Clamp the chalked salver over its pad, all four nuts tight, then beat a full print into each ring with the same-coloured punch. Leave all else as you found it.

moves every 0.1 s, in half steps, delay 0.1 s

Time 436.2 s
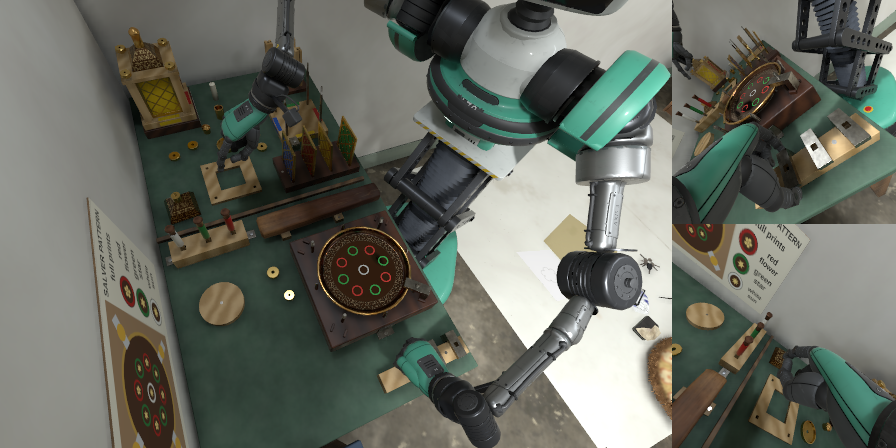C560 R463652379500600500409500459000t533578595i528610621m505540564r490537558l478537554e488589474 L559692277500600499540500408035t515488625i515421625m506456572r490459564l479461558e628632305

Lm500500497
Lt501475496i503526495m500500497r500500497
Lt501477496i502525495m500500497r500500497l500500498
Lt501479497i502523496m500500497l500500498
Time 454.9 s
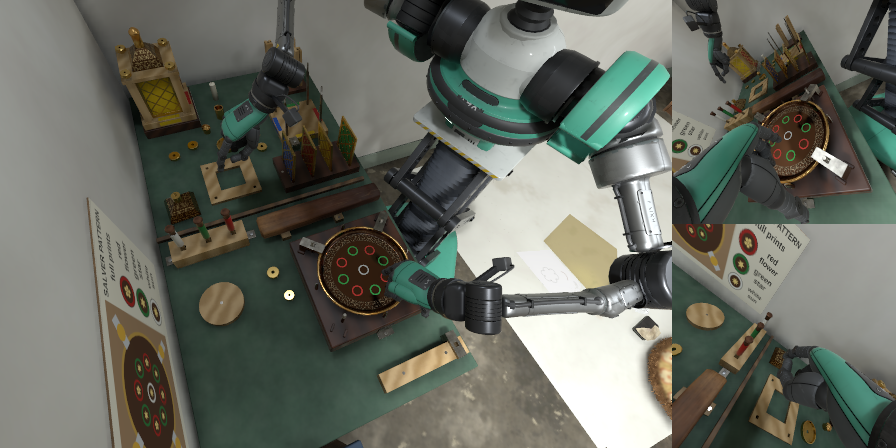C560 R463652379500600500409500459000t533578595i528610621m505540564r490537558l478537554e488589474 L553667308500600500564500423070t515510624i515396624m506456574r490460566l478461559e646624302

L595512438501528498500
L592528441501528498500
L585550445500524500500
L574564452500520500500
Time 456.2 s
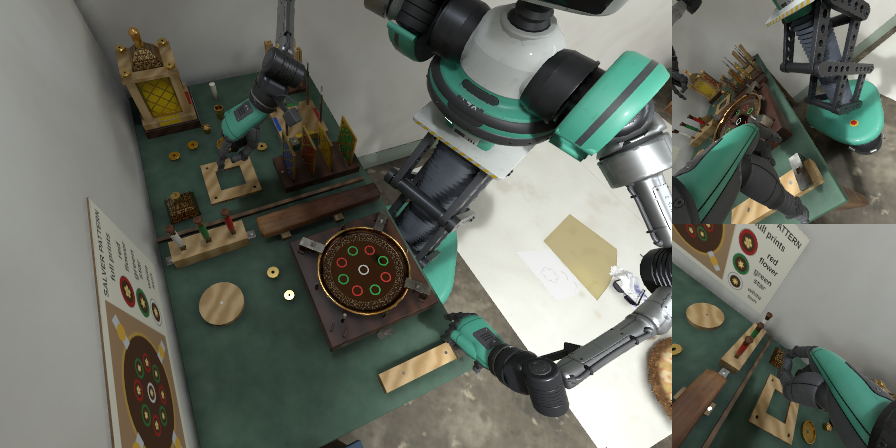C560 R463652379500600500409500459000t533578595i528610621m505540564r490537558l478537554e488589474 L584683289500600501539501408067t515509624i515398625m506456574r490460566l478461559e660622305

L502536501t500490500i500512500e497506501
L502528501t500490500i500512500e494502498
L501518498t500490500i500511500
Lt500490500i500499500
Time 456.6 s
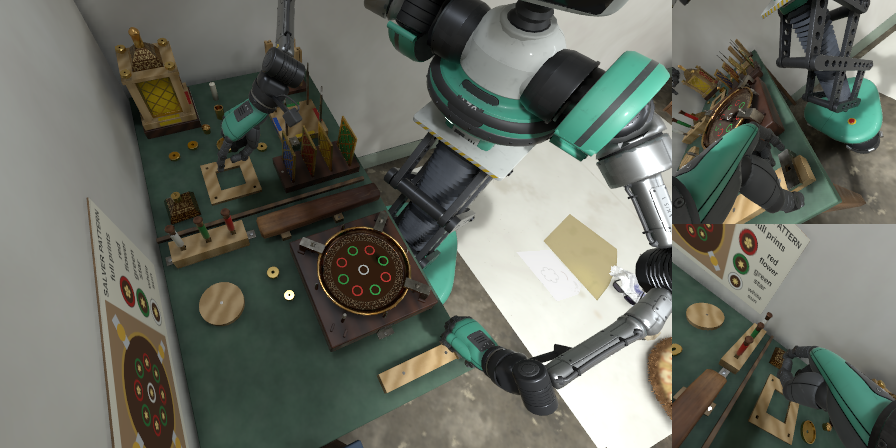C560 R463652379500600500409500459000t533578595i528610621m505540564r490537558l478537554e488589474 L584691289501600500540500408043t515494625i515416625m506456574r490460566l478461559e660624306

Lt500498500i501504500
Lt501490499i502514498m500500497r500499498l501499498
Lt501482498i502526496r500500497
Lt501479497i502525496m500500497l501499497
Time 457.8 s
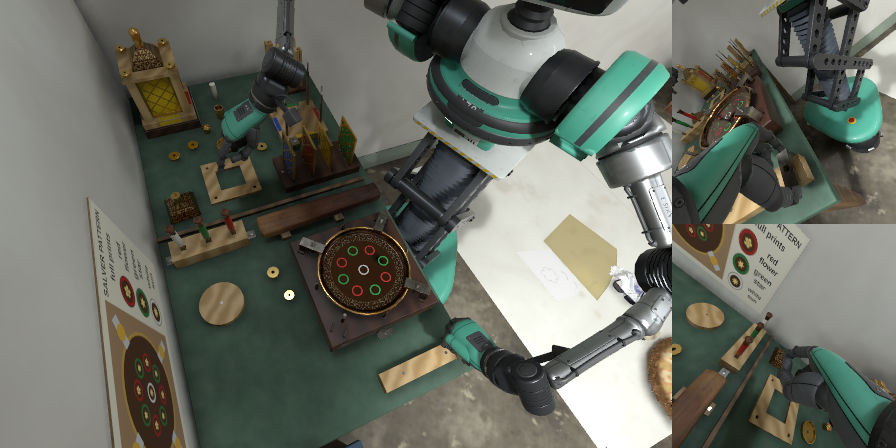C560 R463652379500600500409500459000t533578595i528610621m505540564r490537558l478537554e488589474 L584691289500600500540500408035t515488625i515420625m507456565r490460558l478460553e659624306

L500446500500498500500m500499498r500499498
L496430501500494500500l500499499
L480416504500480500500r500499499
L464408507500464500500
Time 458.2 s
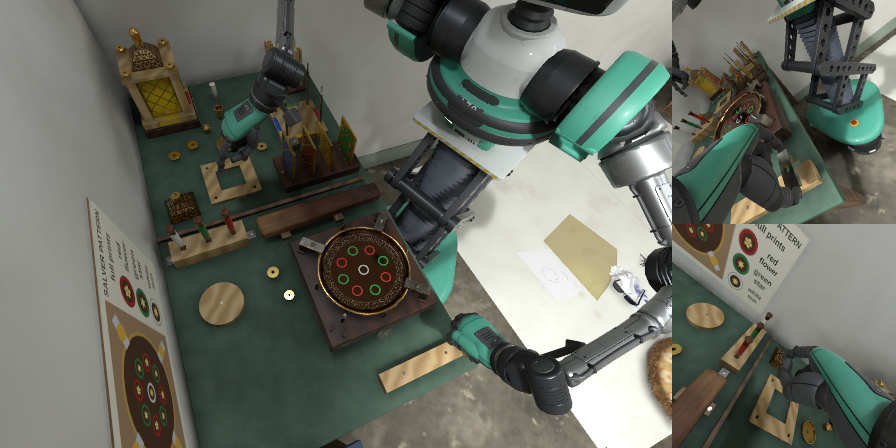C560 R463652379500600500409500459000t533578595i528610621m505540564r490537558l478537554e488589474 L584680289501600500543500410035t515488625i515421626m506455563r490459556l478459551e661621305

L451412510500448500500
L440424510500436500500t501481497i502520496r499498499
L434448510502430501500
L434470510502428501500
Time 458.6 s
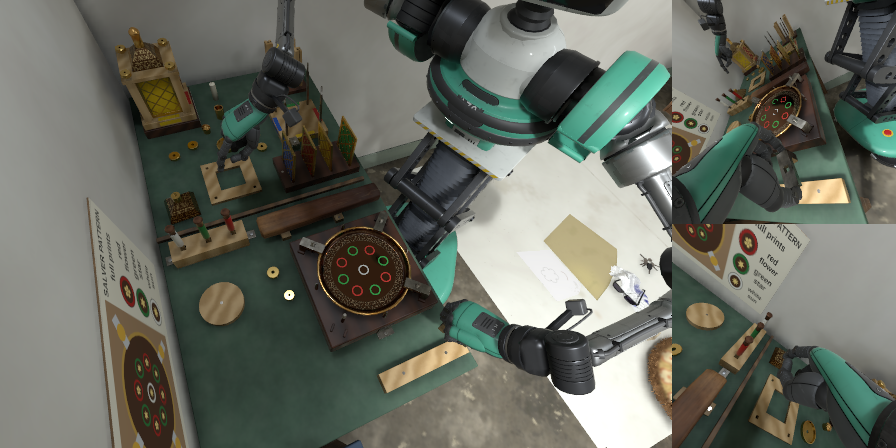C560 R463652379500600500409500459000t533578595i528610621m505540564r490537558l478537554e488589474 L573664291501600500574499432036t515488625i515421625m506455563r490457556l478458551e664616305

L434488510499428502500
L434496510499428502500e493496496
L433500512499428502500
L431500512497428501500
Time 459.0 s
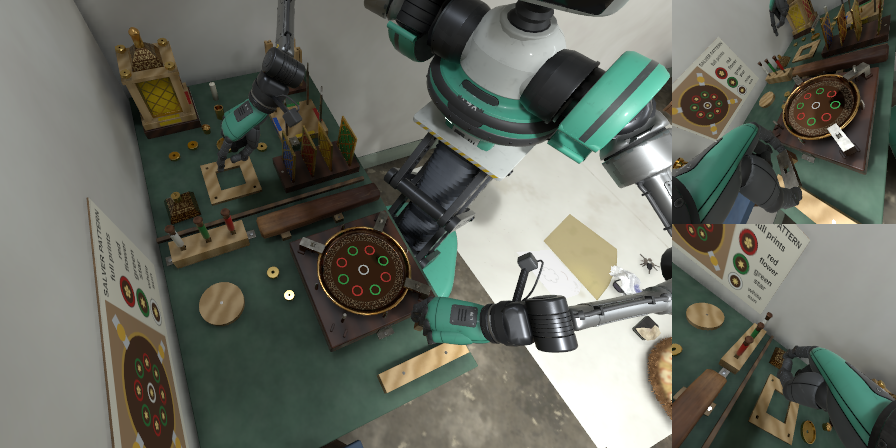C560 R463652379500600500409500459000t533578595i528610621m505540564r490537558l478537554e488589474 L560661293501600501597499477036t515489624i515422625m506455563r489457556l478458551e663615305

L431502512498428499500
L431502512500428500500
L434500510499428502500
L434500510497426501500t501481498i502518497
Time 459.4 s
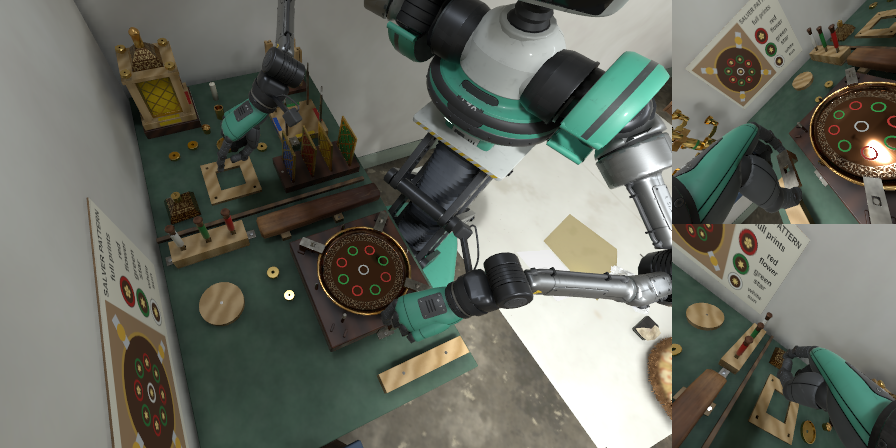C560 R463652379499600500409500459000t533578595i528610621m505540564r490537558l478537554e488589474 L546661295501600501597499526036t515489624i515422625m506455563r489457556l478458551e655619302

L433500512498426499500
L431500512498428499500
L431500512498428499500
L433504512498428499500
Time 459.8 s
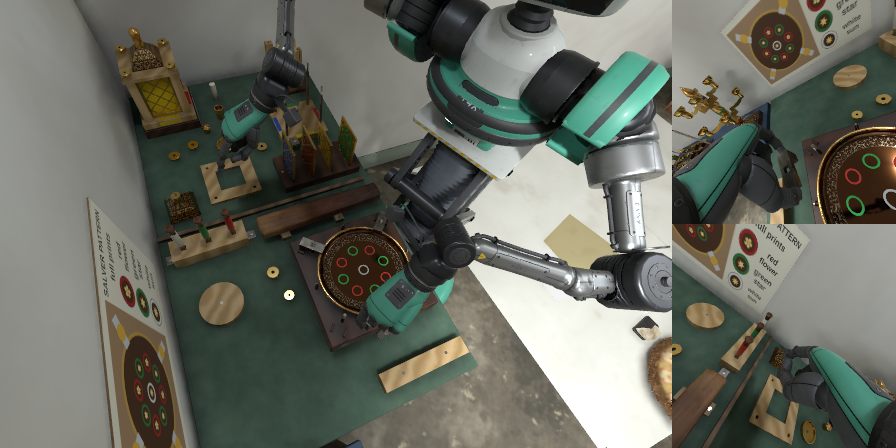C560 R463652379499600500409500459000t533578595i528610621m505540564r490537558l478537554e488589474 L532661297500600501572499570036t515489624i515422625m506455563r489457556l478458551e637625302

L444518512497438497500
L455534509497450497500e418512526
L475540507498470499500t501480498i501519497
L491536503
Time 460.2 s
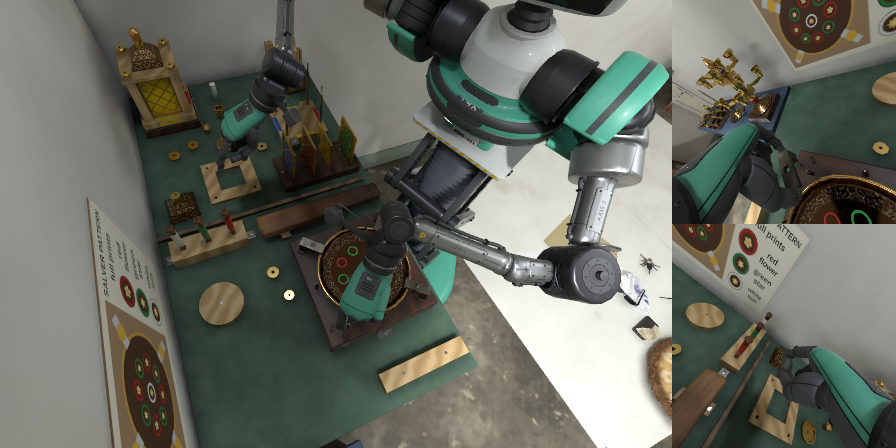C560 R463652379500600500409500459000t533578595i528610621m505540564r490537558l478537554e488589474 L521666299500600501538499592036t515489624i515422625m506455563r489457556l478458551e616629306

L502524501
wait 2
Lt501482498i502518497
L500500500
L498502499502502501500
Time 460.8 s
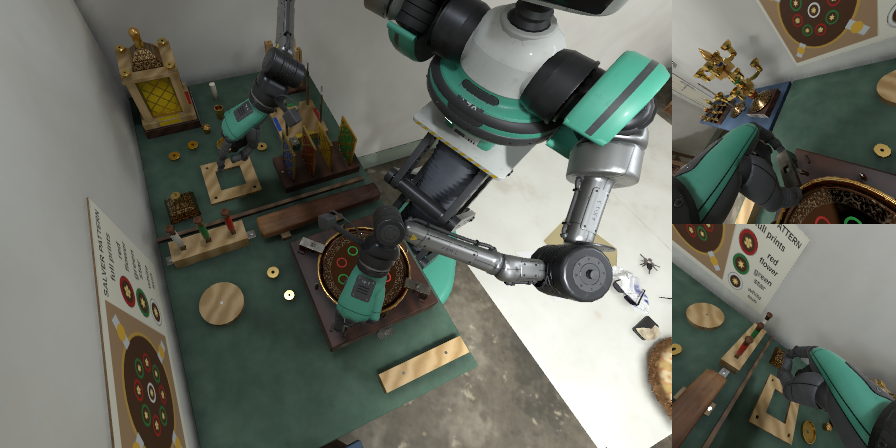C560 R463652379500600500409500459000t533578595i528610621m505540564r490537558l478537554e488589474 L520670299500600500536500593036t515489625i514421625m506455563r489457556l478458551e614631307

L497506497506502502500
L497510497506502502500
L499514497504500501500
L498518499
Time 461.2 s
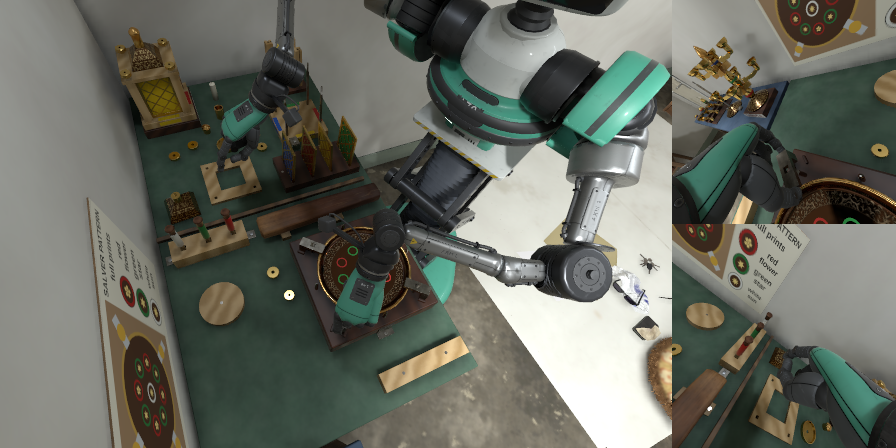C560 R463652379500600500409500459000t533578595i528610621m505540564r490537558l478537554e488589474 L520671298499600503537498593036t515489625i514421625m506455563r489457556l478458551e614631308

L500518500502500501500
L500520500
L500520500
L500522500
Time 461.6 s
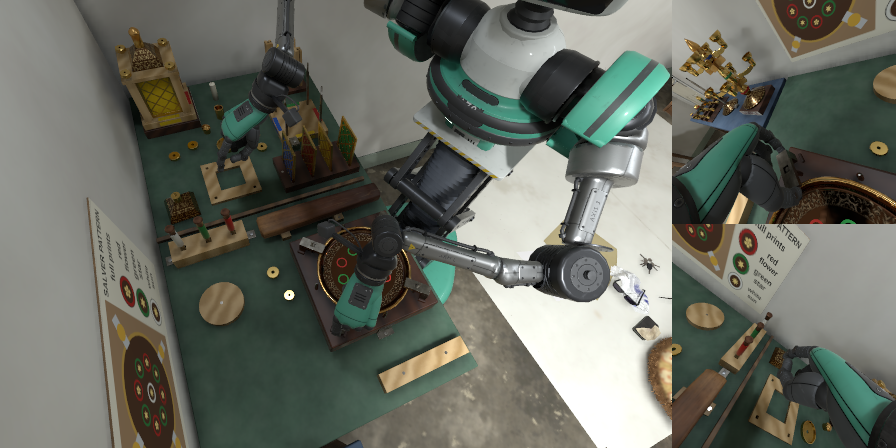C560 R463652379500600500409500459000t533578595i528610621m505540564r490537558l478537554e488589474 L520675298499600504537496593036t515489625i514421625m506455563r489457556l478458551e615633308

L502518501
L502510501
hold
L500502500
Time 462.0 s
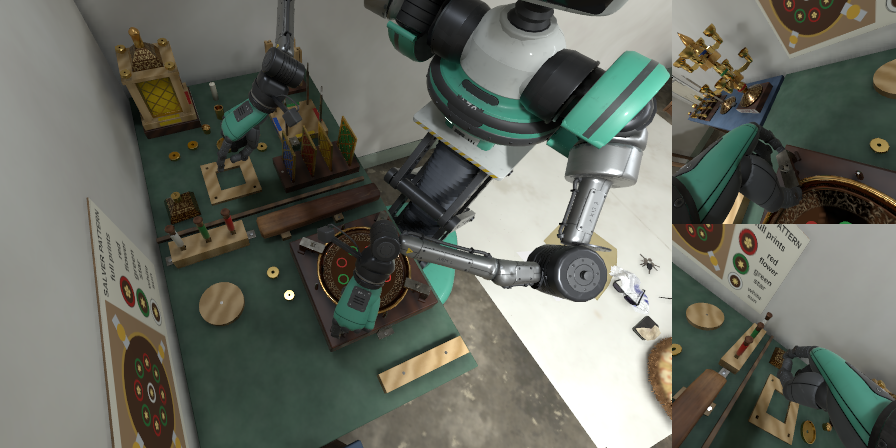C560 R463652379500600500409500459000t533578595i528610621m505540564r490537558l478537554e488589474 L520679298499600504537496593036t515489625i514421625m506455563r489457556l478458551e615634309

hold
hold
Rt500494508i500499501m500499505
Rt497473524i498498502m500500524r500500501
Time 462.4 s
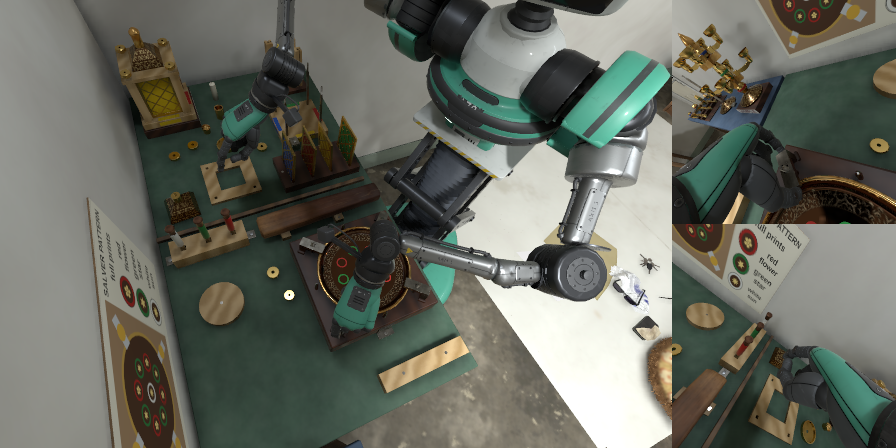C560 R463652379500600500409500459000t533578595i528610621m505540564r490537558l478537554e488589474 L520679298499600504537497593036t515489625i514421625m506455563r489457556l478458551e615634309

Rt491444531i496496502m500526552r500500502l501500501 Lt500482498i503518497
Rt485422521i496496502m501559555r500501505l501500502
Rt487441509i497497501m501558537r500503507l501501504
Rt490460498m501540511 L500500500
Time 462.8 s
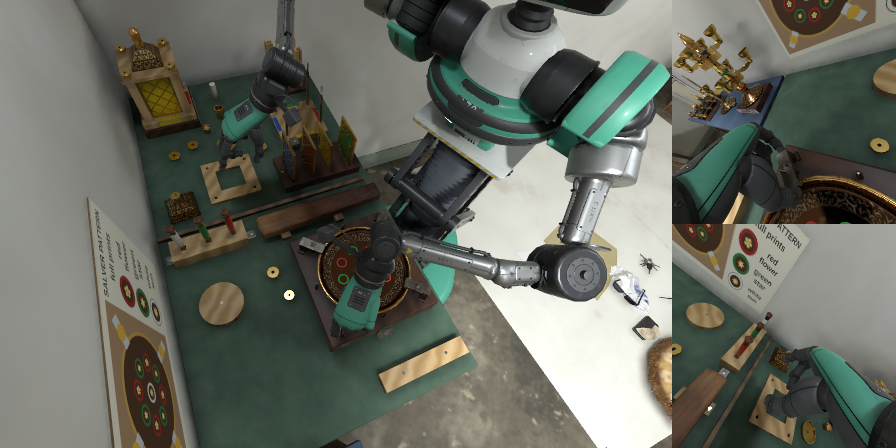C560 R463652379500600500409500459060t523515627i525607624m505575622r490538561l479537556e488589474 L520679298499600504537497593036t515489625i515422625m506455563r489457556l478458551e615634309

Rt495482496m501520500
hold
Rl500501501
Lt500480497i502519497
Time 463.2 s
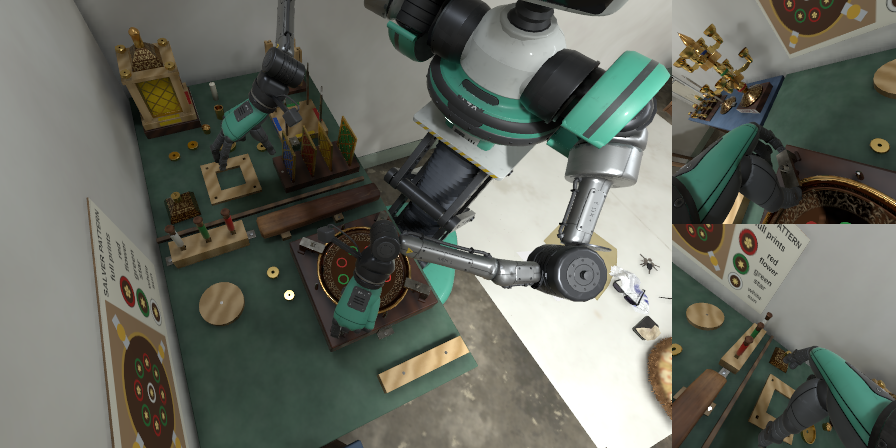C560 R463652379500600500409500459096t516489623i524606624m507605625r490540566l479538558e488589474 L520679298499600504537497593036t515489625i515422625m506455563r489457556l478458551e615634309

hold
hold
hold
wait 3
R504508487500492500500t500510501i500491501m500495500 Lt501489499i501511499
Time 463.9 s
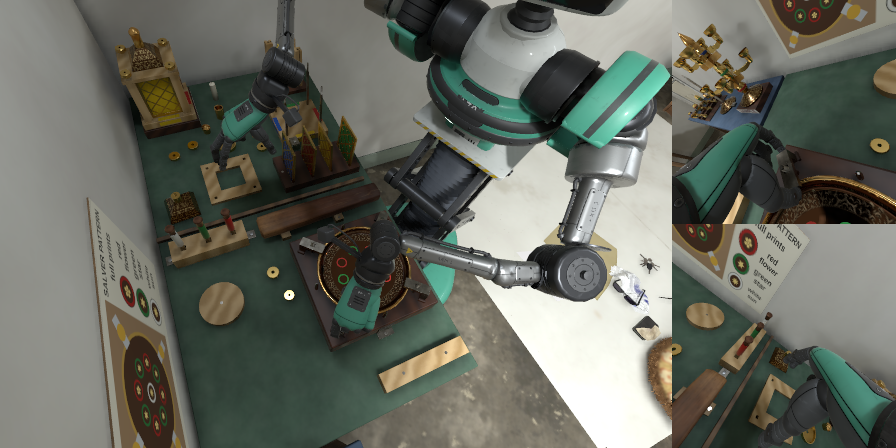C560 R463652379500600500409500459096t515488623i524606624m507606625r490540566l478539559e488589474 L520679298499600504537497593036t514489624i515422625m506455563r489457556l478458551e615634309

R509518471500480500500t500516501i500485501m500490500 Lt500499500i500501500
R516532444500462500500t500516501i500485501m500488500 Lt500501500i500499500
R522544423500446500500t499506500i500494500m500488500 L500498500t500502500i500499500
R527554408498438499500t499502500m500495500 L500488500t500502500i500498500
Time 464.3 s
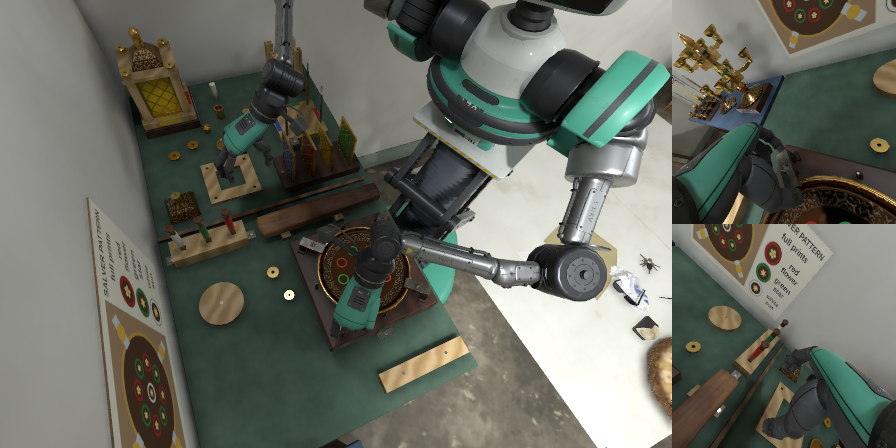C560 R465656371499600501418500443075t516503624i524591625m507595625r490540566l478539559e487589470 L520679299499600504537497593038t514491624i515420625m506455563r489457556l478458551e615634309

R530558405498434499500t500510500i500495500m500497500r500500499e484502426 L503472497500504500500t500502500i500498500
R531558403498432499500t500503500i500497500m500498500r500499500e487502416 L516458490497516501500t500507500i500491500m500501504r500501502l500501501
R531556403498430499500t500504500r500499500 L533452481497532503500t500504500i500492500m500502507r500502506l501502505
R531556403498432499500t500497500m500496500r500500501 L546458473495544503500m500502508r500502504l500501503e579470468
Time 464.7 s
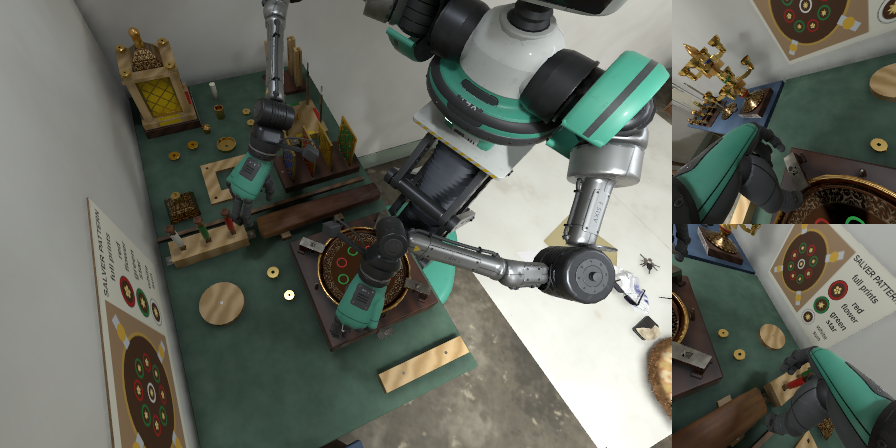C560 R470667354500600501447501415065t515509624i524587625m507591625r490540566l478539559e484589455 L520674298499600504542497591043t514493625i515417626m506455563r489457556l478458551e617633307

R530554407498434499500t500498500 L551466470495550503500t501500500m500500506r501503504l501502505
R528558412498438499500m500498500 L552474468495552503500m500499505r501502504l501501504
R523560421498444499500 L552478468496554505500
R516556449498464499500 L554484469496554505500r500500502
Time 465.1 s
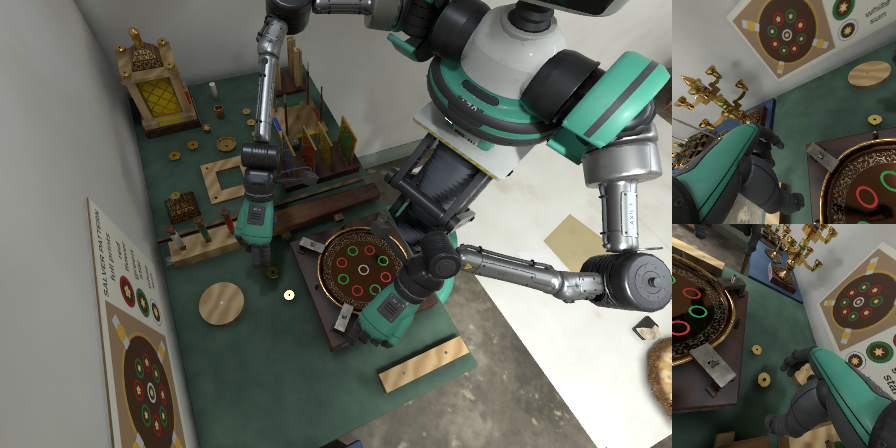C560 R477680333500600501496501400066t515507624i524587625m507587625r490540567l478539559e484596436 L532666291497600500573502569048t515496625i515411625m506456573r490461563l479461557e634627302

R507544477 L554486469496554505500r500500502l500500502
R501526496497496501500 L556488469496554505500l500500501
L555490471498556506500
L554492469498556506500r500499501
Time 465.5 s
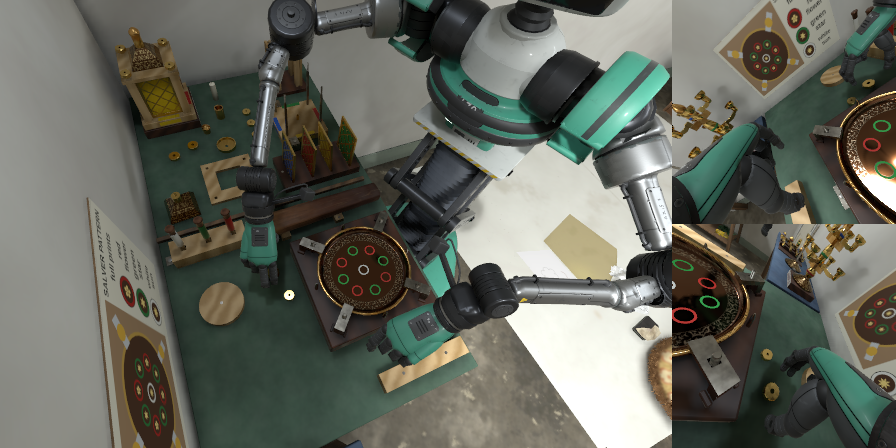C560 R479688328499600501508501400066t515506624i524587625m507587625r490540567l478539559e486606428 L543664285493600499593507536048t515496625i515411625m506456574r491461565l479461559e651621302

L553490466498554506500
L555490467500554506500
L554490469500554506500
L554486469500556506500
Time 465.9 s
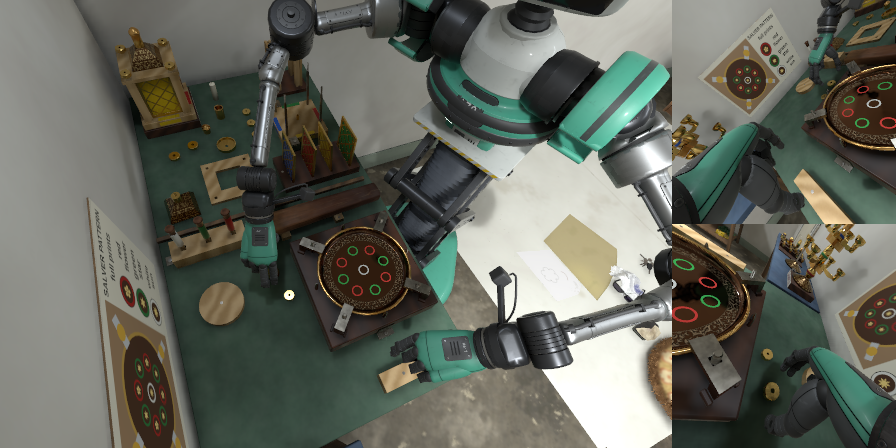C560 R479688328499600500508500400066t515506624i524587625m507587625r490540567l478539559e486606428 L554662278489599501599511499048t515496625i515411625m506456574r491460566l479461559e661617304

L553484471500556506500
L549480471502554507500
L546480475502550507500e478498491
L536482480503538505500
